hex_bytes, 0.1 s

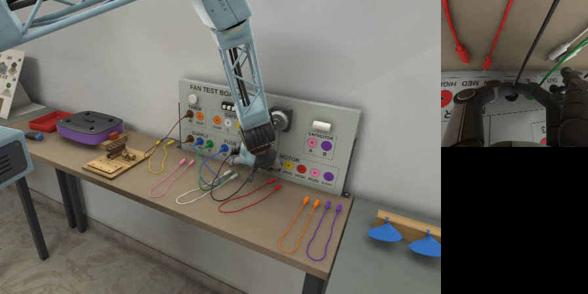R 149 552 953, 16 74 66, -92 -13 37, 0, tips 0 -12 155, 30 100 174, 0 9 158, -30 105 172. Camera 601, 1 45 89, 100 -2 0

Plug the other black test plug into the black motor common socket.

7FE803805800800800FFF8008008008008137F580081280D800800800
